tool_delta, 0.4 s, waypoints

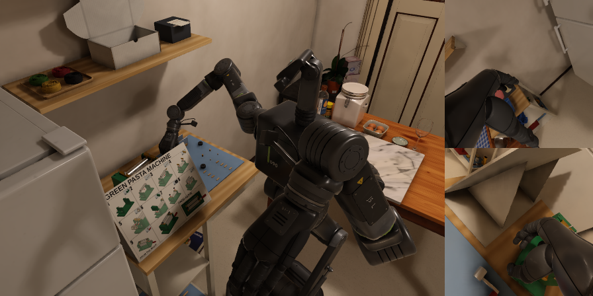R -249 973 1187, 2 100 0, -36 0 -93, 35, tips 15 22 125, 24 72 126, 6 72 125, -10 40 66, -21 39 60. L 58 468 296, 0 100 0, 77 0 63, 96, tips 15 12 123, 21 -106 124, 4 -106 125, -13 -107 122, -28 -104 102. Base. Camera 1090, -1 61 79, 100 2 0

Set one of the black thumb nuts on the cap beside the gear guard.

R603396553499498493501t500500500i500500500m500500500r500500500l500500500 L500501500500500500500 B500500500
